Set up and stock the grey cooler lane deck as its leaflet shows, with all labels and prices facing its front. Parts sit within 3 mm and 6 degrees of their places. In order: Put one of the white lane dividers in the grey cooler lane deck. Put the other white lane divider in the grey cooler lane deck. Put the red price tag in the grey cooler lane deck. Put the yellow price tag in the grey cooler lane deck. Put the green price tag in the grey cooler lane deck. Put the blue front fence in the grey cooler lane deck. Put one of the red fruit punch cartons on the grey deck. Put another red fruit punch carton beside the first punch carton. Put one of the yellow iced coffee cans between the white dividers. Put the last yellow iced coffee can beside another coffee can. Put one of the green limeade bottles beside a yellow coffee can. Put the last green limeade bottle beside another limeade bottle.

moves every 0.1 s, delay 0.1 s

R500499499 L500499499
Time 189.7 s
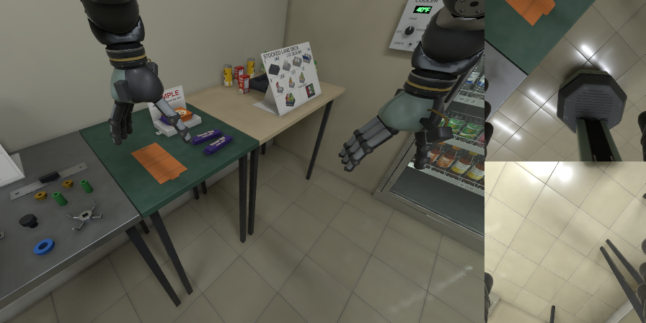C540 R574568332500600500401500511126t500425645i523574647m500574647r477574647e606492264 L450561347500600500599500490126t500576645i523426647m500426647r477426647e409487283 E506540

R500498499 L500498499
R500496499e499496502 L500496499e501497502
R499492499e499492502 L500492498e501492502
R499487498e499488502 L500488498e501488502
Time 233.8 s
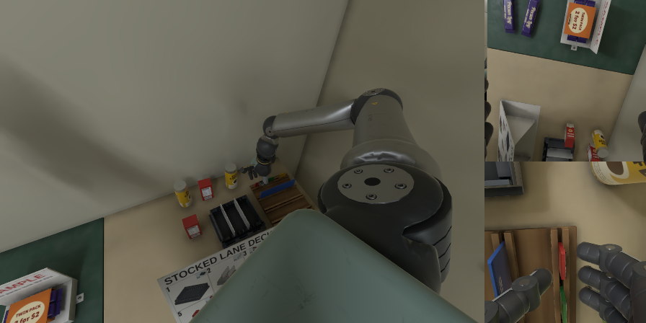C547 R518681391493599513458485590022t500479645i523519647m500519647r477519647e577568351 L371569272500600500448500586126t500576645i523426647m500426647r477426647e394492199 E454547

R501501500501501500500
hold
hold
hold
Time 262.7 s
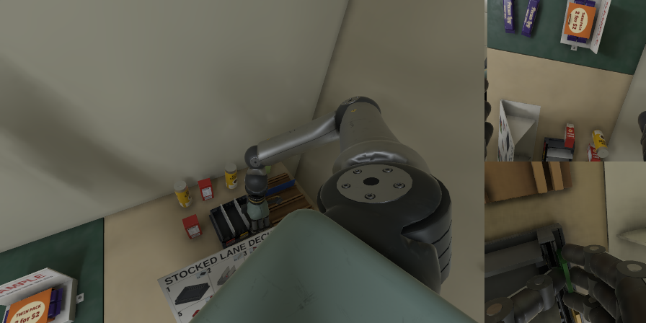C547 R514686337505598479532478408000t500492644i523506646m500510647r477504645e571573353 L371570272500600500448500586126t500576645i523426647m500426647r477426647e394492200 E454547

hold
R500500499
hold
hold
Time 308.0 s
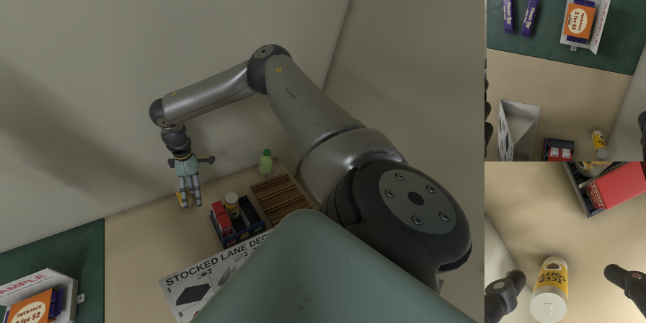C547 R454653365508600500503499400069t500456645i523602630m500542647r477602629e516547359 L371570271500600500448500586126t500576645i523426647m500426647r477426647e395492199 E454547

R462511511502522506500
R475512508502514504500
R487512504501507502500
R495507501501503502500
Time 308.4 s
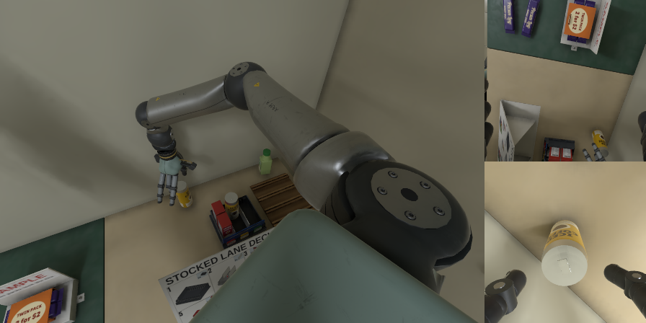C547 R438659370501600500474500403069t500456645i523602630m500542647r477602629e503555354 L371570271500600501448500586126t500576645i523426647m500426647r477426647e395492199 E454547

hold
hold
R502499499500500500500
R501499499
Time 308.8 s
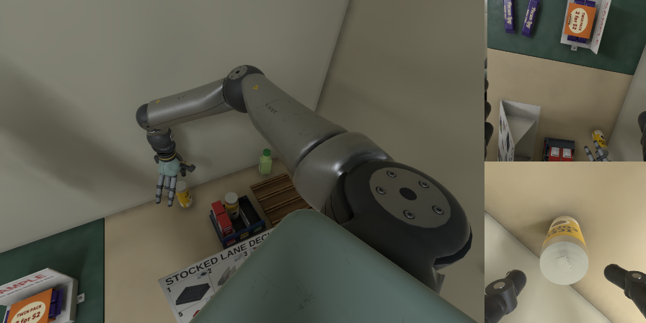C547 R438659370500600500473500404069t500456645i523602630m500542647r477602629e503556354 L371570271500600500448500586126t500576645i523426647m500426647r477426647e394492199 E454547

R501503500t500503500m500497500
R501510500500498500500t500505500m500495500
R502515499500497500500
R502515499500498500500t500505500m500495500
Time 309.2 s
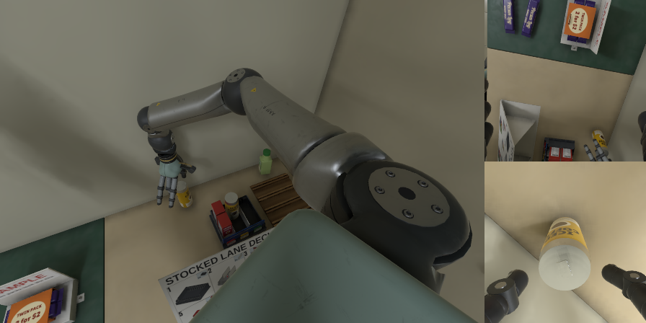C547 R438663370500600500475500403063t500458645i523602630m500539647r477602629e503557354 L371570272500600500448500586126t500576645i523426647m500426647r477426647e394492199 E454547

R502511499500498500500t500505500m500495500
Rt500505500m500495500
Rt500505500m500495500
Rt500505500m500495500
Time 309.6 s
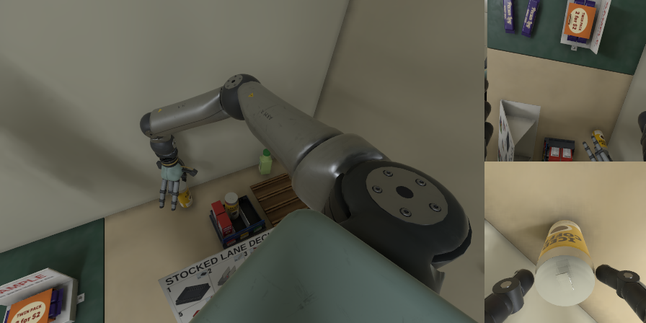C547 R438667370500600500477500403052t500464645i523602630m500534647r477602629e502560353 L371570271500600500448500586126t500576645i523426647m500426647r477426647e394492199 E454547

Rt500505500m500495500
Rt500505500m500495500
Rt500501500m500499500
Rt500506499i500499501m500489498r500498502
Rt500513497i500496503m500479494r500495504
Rt500518495i500493506m500472491r500494505
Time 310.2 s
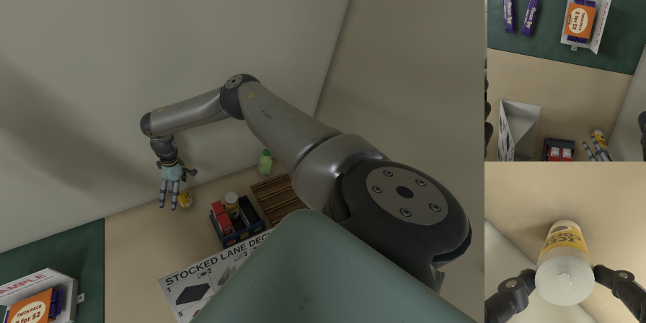C547 R438666370500600500477500403045t500467645i523602630m500530647r477602630e502560353 L371570271500600500448500586126t500576645i523426647m500426647r477426647e394492199 E454547

Ri500494505m500474491r500494505
Rt500519495i500494505m500473491r500494505
Ri500494505r500493505
Ri500494504r500493504
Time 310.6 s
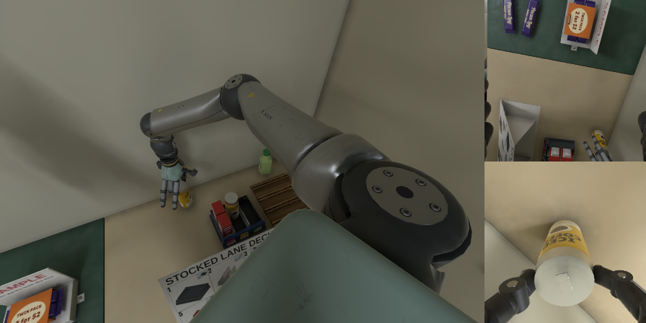C547 R438667370500600500477500403043t500469645i523594637m500529647r477593636e502560353 L371570271500600500448500586126t500576645i523426647m500426647r477426647e394492199 E454547

R502499500r500493504
Ri500496502r500493504
Ri500495503r500493504
Ri500494503r500493504
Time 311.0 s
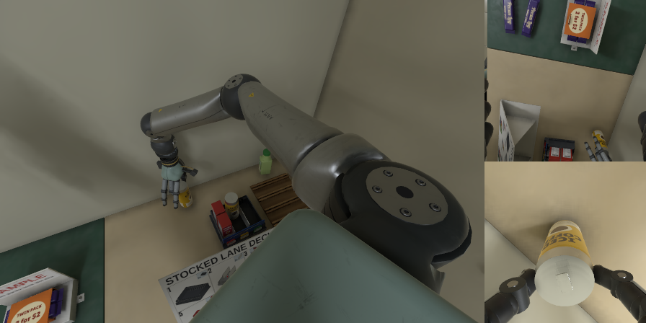C547 R438667370500600500477500403043t500469645i523588640m500529647r477586641e502560353 L371570271500600500448500586126t500576645i523426647m500426647r477426647e394492199 E454547

Ri500494503r500494503
Rr500495503
R501498499i500496502
R501490499i500496502
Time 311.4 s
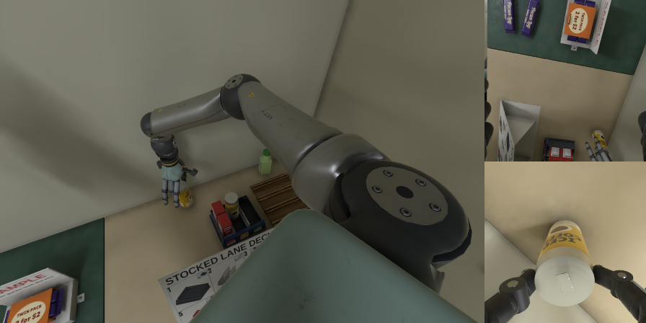C547 R438667370500600500477500403043t500469645i523582643m500529647r477579645e502560353 L371570271500600500448500586126t500576645i523426647m500426647r477426647e394492199 E454547

R502481498500499500500
R507471492500492501500
R514464483500484500500
R521463473500474500500e522471508
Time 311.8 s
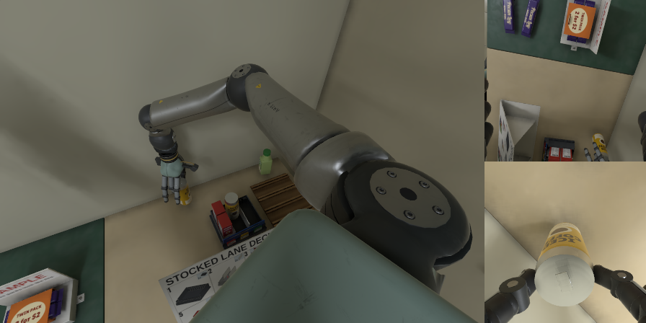C547 R441655366500600500490500401043t500469645i523579645m500529647r477578645e508553356 L371570271500600500448500586126t500576645i523426647m500426647r477426647e395491199 E454547

R527465466500467500500e525472507
R531466464500464500500e526473505
R531466465499463499500
R533467469499463499500
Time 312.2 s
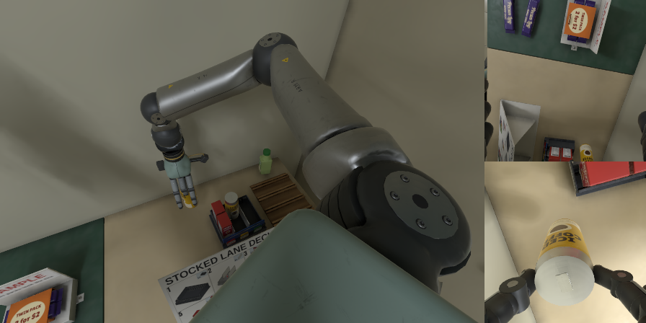C547 R454640352500600501542501409043t500469645i523579645m500529647r477578645e521539359 L371570271500600500448500586126t500576645i523426647m500426647r477426647e394491199 E454547

R535466474499463499500
R537466479499463499500
R540466484500462500500e536475496
R543466489500463500500e541473493
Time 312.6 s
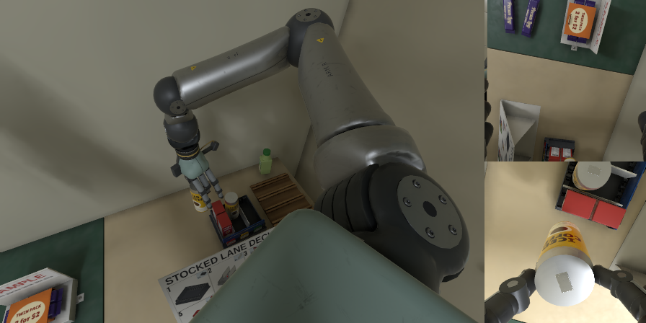C547 R470626343499600501585501447043t500469645i523579645m500529647r477578645e537529359 L371570272500600500448500586126t500576645i523426647m500426647r477426647e395491199 E454547

R545468492499464499500e544482492
R545474495499463499500e547495493
R543486497500465499500e543504494
R537507498500471499500e532512496
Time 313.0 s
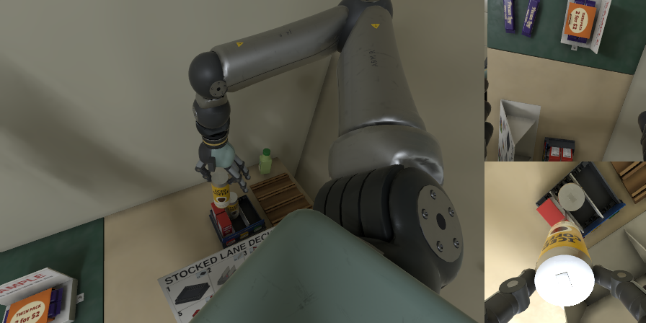C547 R489616341499600501600501499043t500469645i523579645m500529647r477578645e558526356 L371570272500600500448500586126t500576645i523426647m500426647r477426647e394491200 E454547

R528527498499478499500
R516539498500487499500
R506543498500495500500
R502540499
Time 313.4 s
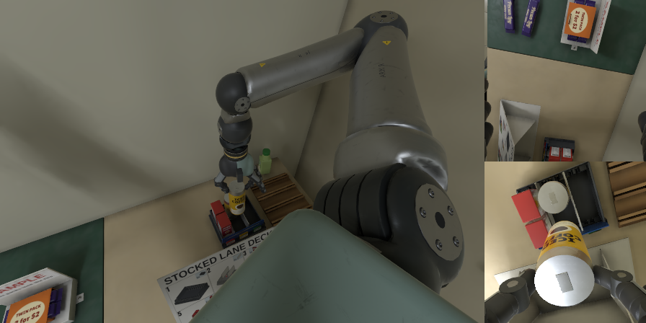C547 R496629340500600500598500520043t500469645i523579645m500529647r477578645e563533356 L370570272500600500448500586126t500576645i523426647m500426647r477426647e394491200 E454547

R501534498
R501527498
R501518498
R501510498e497508502
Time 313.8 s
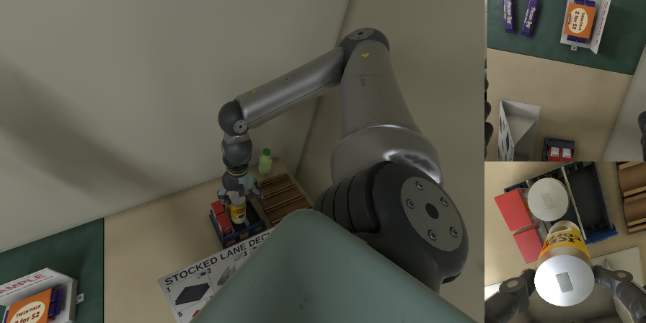C547 R497644340500600500598500521043t500469645i523579645m500529647r477578645e561540358 L371570272500600500448500586126t500576645i523426647m500426647r477426647e394491199 E454547

R500505498e496507501
R500501499
R500499499
hold
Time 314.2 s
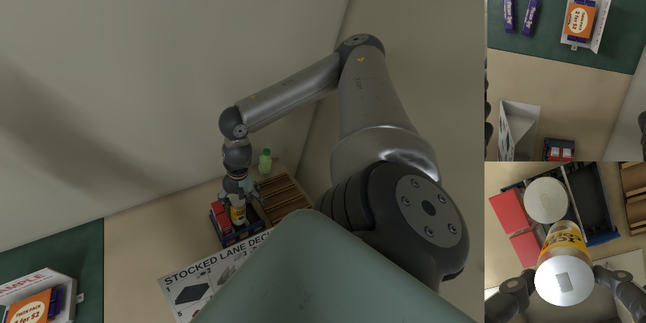C547 R497647340500600500598500521043t500469645i523579645m500529647r477578645e560543359 L371569272500600500448500586126t500576645i523426647m500426647r477426647e394491200 E454547

hold
hold
hold
hold
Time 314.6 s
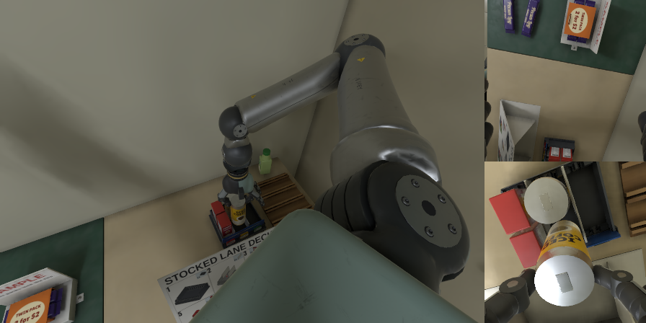C547 R497647340500600500598500520043t500469645i523579645m500529647r477578645e560543359 L371569272500600500448500586126t500576645i523426647m500426647r477426647e394491200 E454547

hold
hold
R500499498
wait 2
R500498499
hold
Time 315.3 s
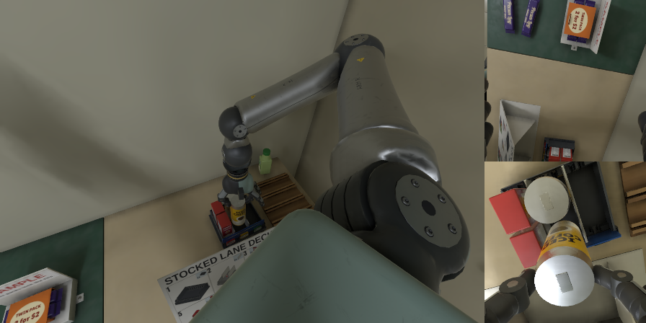C547 R497647340500600500598500520043t500469645i523579645m500529647r477578645e560543359 L371569272500600500448500586126t500576645i523426647m500426647r477426647e394491200 E454547

R500499499
R499502501501498499500
R498506503501496499500
R498512502501497500500e493510502
